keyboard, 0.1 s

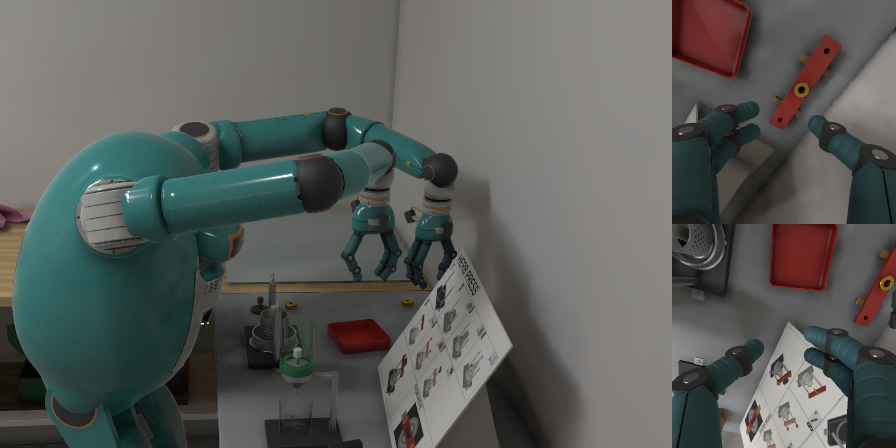R 98 657 1662, 0 100 0, 88 0 48, 37, tips 0 -27 145, 12 26 146, -12 26 146. L 232 704 1768, 0 100 1, 79 0 62, 45, tips 0 31 146, 12 -30 146, -12 -30 146. Base. Camera 1655, 1 32 95, 100 -5 0

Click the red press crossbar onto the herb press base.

L> d2 f10 w3 e3 x1
